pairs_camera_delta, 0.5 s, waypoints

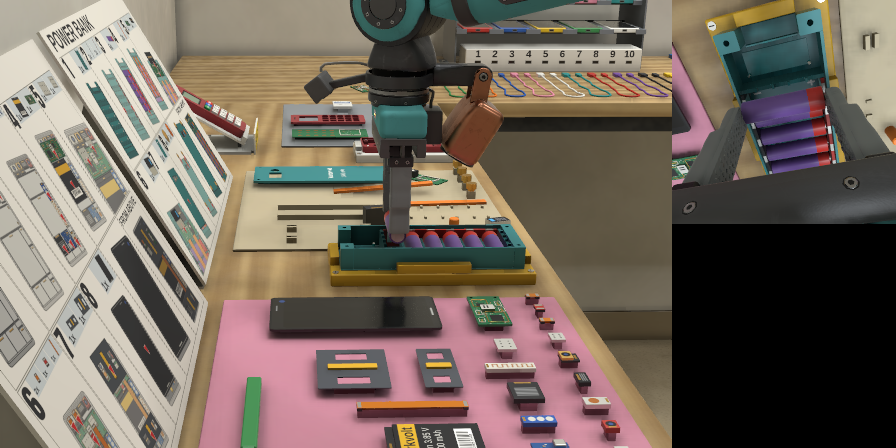R 64 -14 1068, -1 95 31, -4 -31 95, 64. Camera 1208, 1 -95 -31

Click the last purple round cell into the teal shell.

position x=+0 y=+15 z=+5 grip=-10
